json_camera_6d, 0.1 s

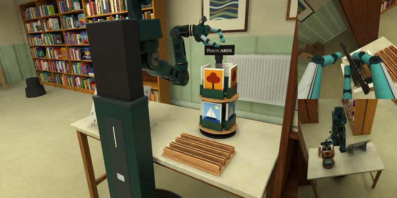R 358 -278 1113, 68 63 -37, -62 77 16, 36, tips 0 -25 152, 21 12 153, -25 14 154. Base. Camera 1333, -8 -94 -32
{"arm": {"position": [0.358, -0.278, 1.113], "rotation": [-0.385, -0.118, -0.915, -0.619, 0.769, 0.161], "gripper": 0.036, "thumb": [0.000, -0.025, 0.152], "index": [0.021, 0.012, 0.153], "middle": [-0.025, 0.014, 0.154]}, "base": [0.000, 0.000, 0.000]}

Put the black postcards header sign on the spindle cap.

{"arm": {"position": [0.354, -0.320, 1.099], "rotation": [-0.384, -0.118, -0.916, -0.619, 0.769, 0.160], "gripper": 0.033, "thumb": [0.000, -0.026, 0.153], "index": [0.022, 0.012, 0.153], "middle": [-0.022, 0.012, 0.153]}, "base": [0.000, 0.000, 0.000]}
